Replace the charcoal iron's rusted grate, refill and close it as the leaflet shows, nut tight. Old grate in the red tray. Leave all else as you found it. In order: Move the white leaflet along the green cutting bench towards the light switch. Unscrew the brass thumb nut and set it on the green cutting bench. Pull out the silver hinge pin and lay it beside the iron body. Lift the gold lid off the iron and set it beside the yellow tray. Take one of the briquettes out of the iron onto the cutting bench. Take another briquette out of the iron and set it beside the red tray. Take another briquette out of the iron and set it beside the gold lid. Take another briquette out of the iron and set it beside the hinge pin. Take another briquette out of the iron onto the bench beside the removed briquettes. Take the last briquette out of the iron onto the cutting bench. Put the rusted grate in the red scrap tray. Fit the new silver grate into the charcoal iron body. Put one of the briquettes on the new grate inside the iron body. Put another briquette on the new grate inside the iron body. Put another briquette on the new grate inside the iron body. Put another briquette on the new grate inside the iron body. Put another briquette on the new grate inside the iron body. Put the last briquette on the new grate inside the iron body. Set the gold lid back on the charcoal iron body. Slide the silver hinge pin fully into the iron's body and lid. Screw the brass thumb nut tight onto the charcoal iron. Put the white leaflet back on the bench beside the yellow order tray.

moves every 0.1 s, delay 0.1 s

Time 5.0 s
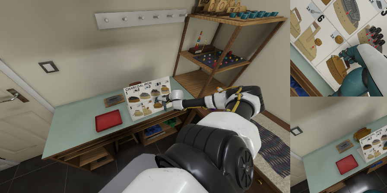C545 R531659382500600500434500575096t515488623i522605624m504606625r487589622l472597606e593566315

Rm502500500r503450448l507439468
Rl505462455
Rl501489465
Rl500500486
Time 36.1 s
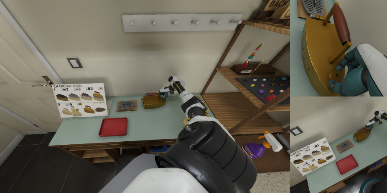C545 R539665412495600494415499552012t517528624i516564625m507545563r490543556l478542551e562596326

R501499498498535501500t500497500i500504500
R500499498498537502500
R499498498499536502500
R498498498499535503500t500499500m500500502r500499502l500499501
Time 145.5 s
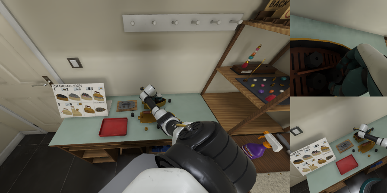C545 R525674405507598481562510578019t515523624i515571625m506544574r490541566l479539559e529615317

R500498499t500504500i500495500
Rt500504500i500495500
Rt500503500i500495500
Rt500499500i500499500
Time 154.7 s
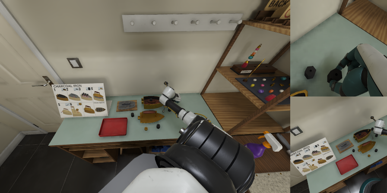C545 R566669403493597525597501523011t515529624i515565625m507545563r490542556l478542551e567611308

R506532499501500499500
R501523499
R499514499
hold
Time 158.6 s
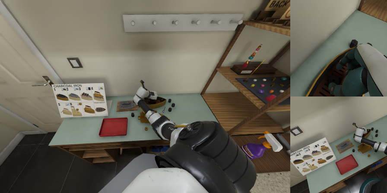C545 R514665414490591541597500523019t515523624i515571626m506544574r490540566l478539559e522618313

hold
hold
R499509498
R500518498
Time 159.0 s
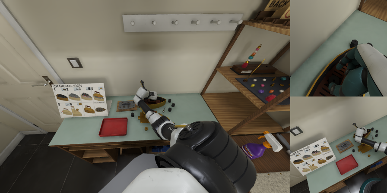C545 R514665414491591541597500523019t515523624i515571626m506544574r490540566l478539559e522618313

R500524498
R500519499
R499511499
hold
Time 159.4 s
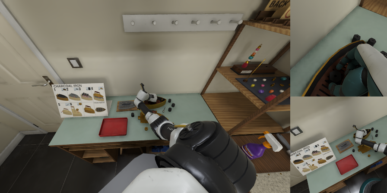C545 R514674414491591541597500523019t515523624i515571626m506544574r490540566l478539559e519617313

R500498499
hold
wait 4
R501497498
hold
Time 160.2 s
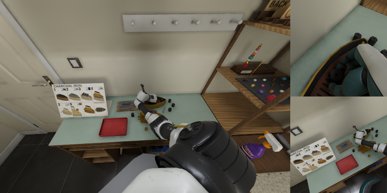C545 R514674414490591541597500523019t515523624i515571626m506544574r490540566l478539559e520617313

hold
hold
Rt500504500i500494500
hold
Rt500504500i500494499
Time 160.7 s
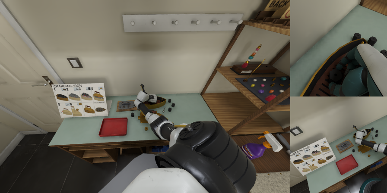C545 R514674414491591541597500523015t515526624i515567626m506544574r490540566l478539559e520617313

Rt500504500
Rt500502500i500496499
Rt500507498i501491498m500500498r500500498l501500499
Rt501512496i502486496m500500497r500500497l501500497
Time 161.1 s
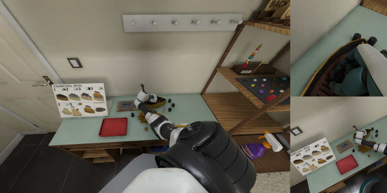C545 R514674414490591541597500523013t515527624i515565625m506544574r490540565l479539559e520617313

Rt501514496i502486496m500500497
R500497499m500500497r500500497l501500497
R500488499m500500497r500500497
R500477499m500500497l500500498
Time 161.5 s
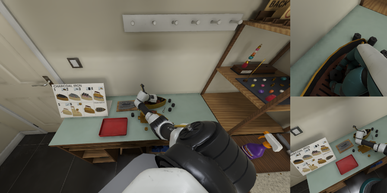C545 R514673414491591541597500523012t515527624i515564625m506544569r490540561l479539555e520617313

R501464497t502513497m500500497r500500497l500500498
R505459493
R519467480m500500497r500501497l500501498
R533481467
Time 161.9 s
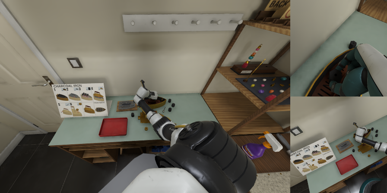C545 R516660412490591541597500523012t515527624i515564625m507544566r490540558l479540553e527619311

R543493456m500500497l500501498
R545498454
R546502453m500501498r500501499l500501499
R545505454
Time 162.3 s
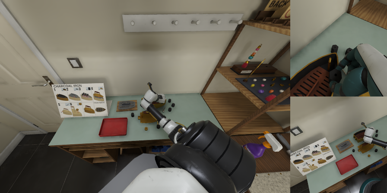C545 R533659395490591541597500523012t515527624i515564625m507544563r490541557l478541551e551623299

R543510456
R541516458r499502499
R536524463
R529531469
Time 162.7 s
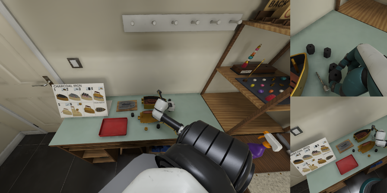C545 R549665380490591541597500523012t515527624i515564625m507545562r490543556l478541551e574616288

R518535480
R510534489
R502526496
R499516499
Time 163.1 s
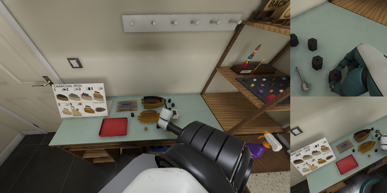C545 R554678374490591541597500523012t515527624i515564625m507545562r490543556l478541551e575618281

R498507500
R499502500
hold
hold
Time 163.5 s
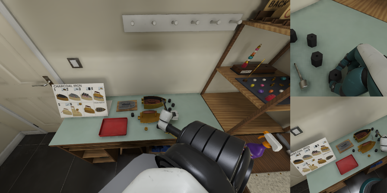C545 R554680374490591541597500523012t515527624i515564625m507545562r490543556l478541551e573619281

R499499500
hold
R498500501
hold
hold
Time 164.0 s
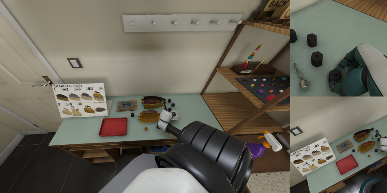C545 R554680375490591541597500523012t515528624i515564625m507545562r490543556l478541551e573619281

hold
Rt501510498i502490498
Rt500503499i500497499
Rt500499500i500501500
Rt500497500i500503500
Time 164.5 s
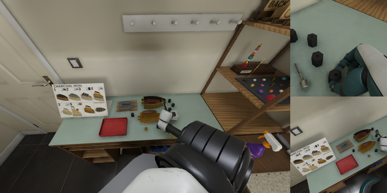C545 R554680375490591541597500523013t515527624i515564625m507545562r490543556l478541551e573619281

Rt500496500i500504500
hold
Rt500499500i500503500m500499503r500498502l500499501
R499498500m500499506r500499504l500499503
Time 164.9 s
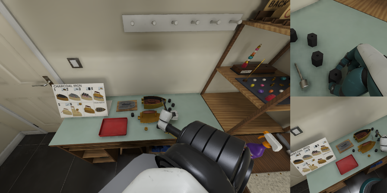C545 R554680374490591541597500523019t515523624i515568625m507545563r490543556l478541551e573619281

R499497500i500502500r501497504l501497504
R499490500m500500506r500499506l501499505
R499483500m500500506r500500504
R499479500t500499500r500500504l500500502
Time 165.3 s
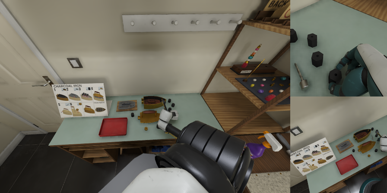C545 R554678375490591541597500523019t515523624i515571625m507544570r490540562l479539556e575618282

R499481500l500500502
R499488500r500500502
R499494500m500500501r500500502l501500502
Rr500500501
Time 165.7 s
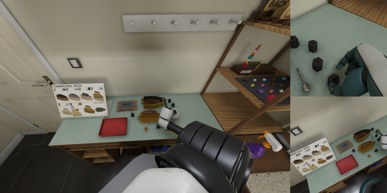C545 R554673375490591541597500523020t515523624i515571625m507544573r490540565l478539558e577615283

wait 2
Rt500499501i500502501m499500501
Rt499492502i501510502m499501510
Rt500480502i502518502m498514535
Rt500472499i505525499m498537546
